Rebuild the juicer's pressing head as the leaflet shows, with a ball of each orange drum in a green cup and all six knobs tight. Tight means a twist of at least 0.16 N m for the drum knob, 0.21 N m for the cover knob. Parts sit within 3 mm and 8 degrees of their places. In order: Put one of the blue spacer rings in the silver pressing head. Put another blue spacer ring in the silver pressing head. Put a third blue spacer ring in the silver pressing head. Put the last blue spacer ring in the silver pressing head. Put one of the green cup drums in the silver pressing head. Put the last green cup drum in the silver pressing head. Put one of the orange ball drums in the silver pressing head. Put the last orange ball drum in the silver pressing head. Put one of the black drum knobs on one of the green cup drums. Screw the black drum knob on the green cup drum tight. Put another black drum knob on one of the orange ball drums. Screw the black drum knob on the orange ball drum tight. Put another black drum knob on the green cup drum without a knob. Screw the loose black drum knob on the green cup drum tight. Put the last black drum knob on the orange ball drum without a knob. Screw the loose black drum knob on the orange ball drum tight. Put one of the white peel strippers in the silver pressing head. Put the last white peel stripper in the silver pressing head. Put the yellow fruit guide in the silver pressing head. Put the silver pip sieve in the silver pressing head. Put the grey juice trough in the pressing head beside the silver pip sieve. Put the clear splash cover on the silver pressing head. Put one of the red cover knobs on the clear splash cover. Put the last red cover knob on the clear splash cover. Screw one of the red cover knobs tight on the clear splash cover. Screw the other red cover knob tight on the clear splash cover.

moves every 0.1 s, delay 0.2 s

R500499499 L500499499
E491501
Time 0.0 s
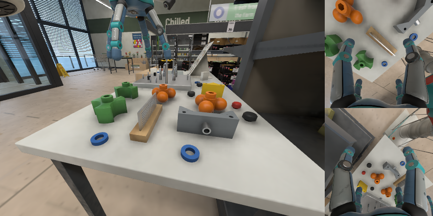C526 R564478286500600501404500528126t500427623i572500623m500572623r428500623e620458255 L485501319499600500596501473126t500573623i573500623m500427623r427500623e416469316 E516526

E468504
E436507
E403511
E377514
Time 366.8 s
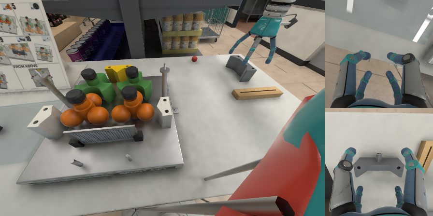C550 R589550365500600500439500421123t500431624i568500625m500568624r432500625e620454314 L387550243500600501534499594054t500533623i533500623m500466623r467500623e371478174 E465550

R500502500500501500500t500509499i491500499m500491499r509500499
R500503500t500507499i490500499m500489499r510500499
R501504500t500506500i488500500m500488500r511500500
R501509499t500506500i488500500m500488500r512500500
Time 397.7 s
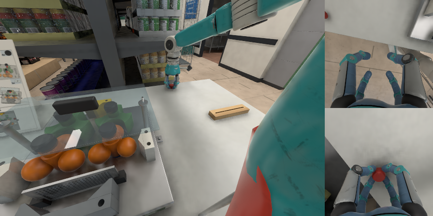C538 R513571396500600500420500440022t500482622i518500622m500518623r482500622e559490346 L398528212500600500529500596054t500533623i533500623m500466623r467500623e385466141 E455538

R500486499
R501491499
R501495500
hold
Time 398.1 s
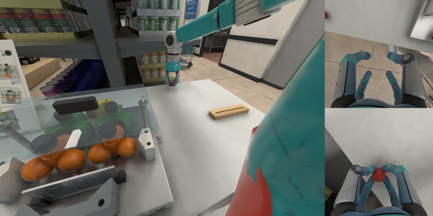C538 R513566396500600500420500440022t500482622i518500622m500518623r482500622e561487347 L398528212500600500529500596054t500533623i533500623m500466623r467500623e385466142 E455538

hold
R500494495500497500500
R498490489500492500500
R496484477500483500500
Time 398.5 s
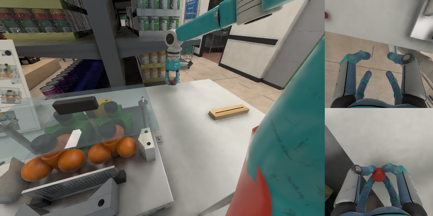C538 R513565396500600500420500440022t500482622i518500622m500518623r482500622e561487347 L398528212500600500529500596054t500533623i533500623m500466623r467500623e385466141 E455538

R494480464500476500500e520481501
R493477454499470500500
R492475448499466500500
R491475445499464500500
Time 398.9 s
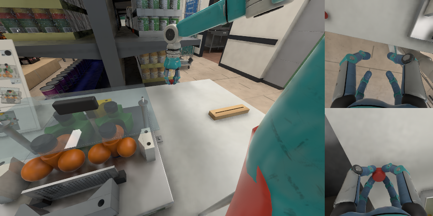C538 R511560387500600501436501423022t500482622i518500622m500518623r482500622e567481347 L398528212500600500529500596054t500533623i533500623m500466623r467500623e385466141 E455538

R490476445499464500500
R489475446499464501500
R488474447499465501500
R488474450499466500500
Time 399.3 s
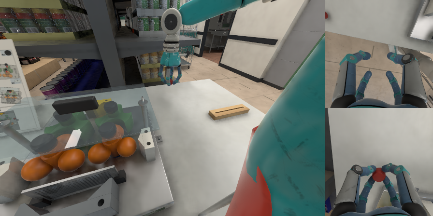C538 R507550364500600500482500402022t500482622i518500622m500518623r482500622e574474347 L398528212500600500529500596054t500533623i533500623m500466623r467500623e385465142 E455538

R487474455500468500500
R485474463500472500500
R484475470499476500500e482491504
R483478470499475500500 Le500497499
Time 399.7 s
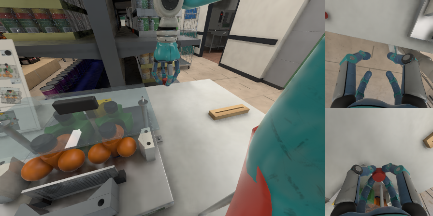C538 R502540343500600501533501405022t500483622i518500622m500518623r482500622e572471347 L398528212500600500529500596054t500533623i533500623m500466623r467500623e385465142 E455538

R481480466500474500500
R480484460500472500500
R481490456499470500500
R483494459499473500500
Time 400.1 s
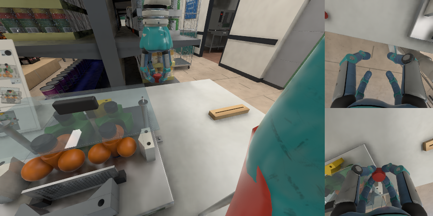C538 R494531329500600500565501424022t500483622i518500622m500518623r482500622e563468349 L398528212500600500529500596054t500533623i533500623m500466623r467500623e385465142 E455538

R487498467500478500500
R492503479500486500500
R497506490499493500500
R500504497
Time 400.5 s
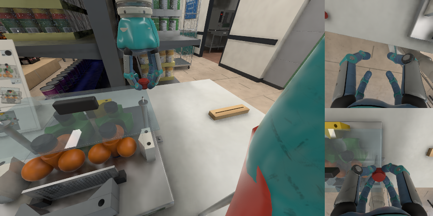C538 R487529312500600500589500455022t500483622i518500622m500518623r482500622e549470349 L398528212500600500529500596054t500533623i533500623m500466623r467500623e385465142 E455538

R501500500500500501500
hold
hold
R501502499i479501488
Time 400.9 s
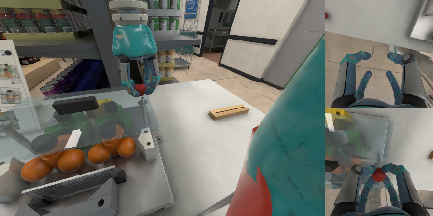C538 R486531310500600500592500461022t500483622i518500622m500518623r482500622e547472349 L398528212500600500529500596054t500533623i533500623m500466623r467500623e385465142 E455538

R501505499t500514492i480501489m500477487r520501488
R501507499m500478487r520501489
R501506500i481501490m500479488r519501490
R501505500t500513493i481501490r519501490
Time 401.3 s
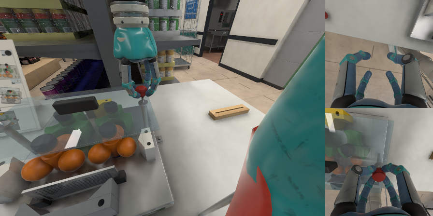C538 R486532310500600500592500461022t500482622i518500622m500518623r482500622e547472349 L398528212500600500529500596054t500533623i533500623m500466623r467500623e385465142 E455538

R500505499i482501490r518501490
R500502499
hold
hold
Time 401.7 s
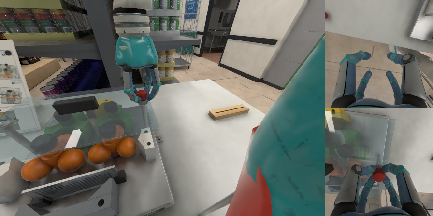C538 R486535310500600500592500461023t500482622i518500622m500518623r482500622e547474349 L398528212500600500529500596054t500533623i533500623m500466623r467500623e385465142 E455538

R500499499500505500500i483501491m500481489r517501491
R500499500500512500500t500512494i483501492m500481490
R500499500500530499500i483501492
R500499499500547499500i483501492r517501492
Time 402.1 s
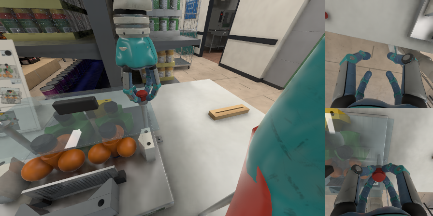C538 R486535310500600500590500456023t500482622i518500622m500518622r482500622e547474349 L398528212500600500529500596054t500533623i533500623m500466623r467500623e385465142 E455538

R500500499501554500500
R500500499501556500500
R500499499500557500500
R500500500500556500500
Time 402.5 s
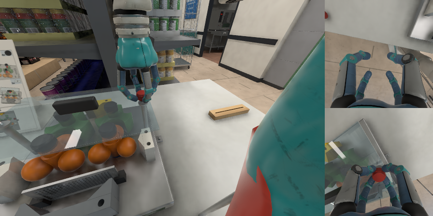C538 R486535310500600500544500410023t500482622i518500622m500518622r482500622e547476349 L398528212500600500529500596054t500533623i533500623m500466623r467500623e385465142 E455538

R500500500500556499500
R500499500500556499500
R500500500500557500500e500504499
R500500500501557500500
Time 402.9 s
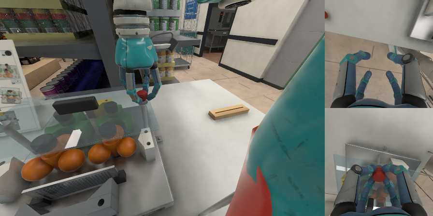C538 R486535310500600500463500407023t500482622i518500622m500518622r482500622e547479348 L398528212500600500529500596054t500533623i533500623m500466623r467500623e385465142 E455538

R500499500500556499500
R499500500500556499500
R500500500500557500500
R500499500501557500500
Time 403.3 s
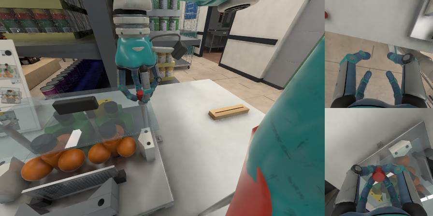C538 R486535310500600500407500464023t500482622i518500622m500518622r482500622e548480348 L398528212500600500529500596054t500533623i533500623m500466623r467500623e385465142 E455538

R500500500501556500500
R500500500500556500500
R500499500500556500500
R500500500500556499500e500505499
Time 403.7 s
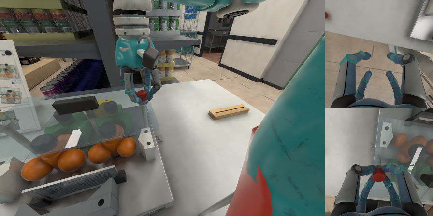C538 R486535310500600500410500544023t500482622i518500622m500518622r482500622e548483348 L398528212500600500529500596054t500533623i533500623m500466623r467500623e385465142 E455538

R500500500500556499500
R500500500500556500500
R500500500500557500500
R500499500500553500500i484501492m500482490r516501491
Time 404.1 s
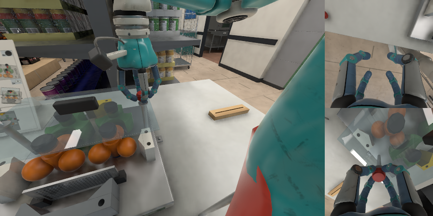C538 R486536310500600500472500596023t500482622i518500622m500518622r481500622e548486347 L398528212500600500529500596054t500533623i533500623m500466623r467500623e385465142 E455538

R500499500500533499500
R500500500500512500500
hold
hold
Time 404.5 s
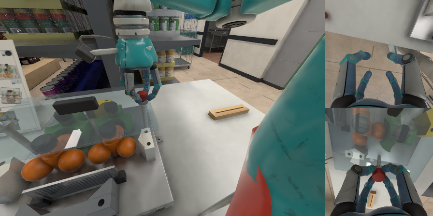C538 R486536310500600499531500595023t500482622i518500622m500518622r481500622e548489346 L398528212500600500529500596054t500533623i533500623m500466623r467500623e385465142 E455538

E502500
E515500
E541498
E573496
E605494
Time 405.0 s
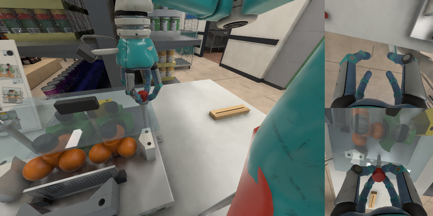C538 R487536310500600500533501594023t500482622i517500622m500518622r481500622e550489346 L398528214500600500530500595054t500533623i533500623m500466623r467500623e384465143 E456538

E631493
E648492
E654492
R500499499500500499500 E650492
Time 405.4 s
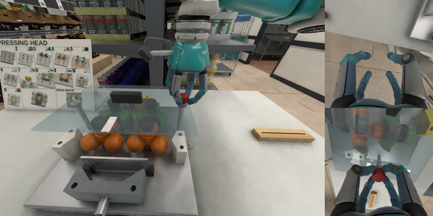C537 R519536309499600500566501575023t500482622i517500622m500518622r481500622e591490318 L400529253500600500564500577054t500533623i533500623m500466623r467500623e361465193 E478537

E635493
E610494
E577496
hold
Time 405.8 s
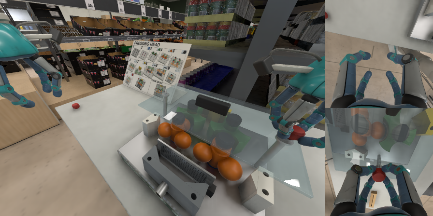C535 R564537281500600500598500520023t500482622i518500622m500518622r481500622e627491245 L435529307500600500597500523054t500533623i533500623m500466623r467500623e368466283 E515535

hold
hold
hold
hold
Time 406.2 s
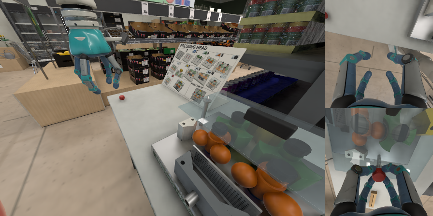C534 R576537262500600500600500494023t500482622i518500622m500518622r481500622e627491212 L458530321500600500600500497054t500533623i533500623m500466623r467500623e387467315 E530534

hold
hold
Rt500507497i490500496m500489495r510500496 L498499505500497500500
Rt500501499i498500499m500498499r502500499 L497501512500493500500
R500498500t500499500i501500500m500501500r499500500 L494509523500487500500
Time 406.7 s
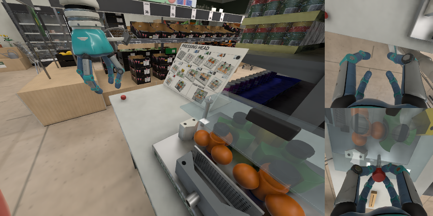C534 R576537262500600500600500494023t500482622i518500622m500518622r481500622e627491211 L459530321500600500600500497054t500533623i533500623m500466623r467500623e387467316 E530534

R500497500t500498500i502500500m500502500r498500500 L492519534500481500500
R500492500t500497500i503500500m500503500r497500500 L489526543500476500500
R500485499t500497500i503500500m500503500r497500500 L487530547500474500500t500497500i497500500m500503500r503500500
R502482498501498500500 L486528544500475500500t500495499i493500499m500507499r506500499
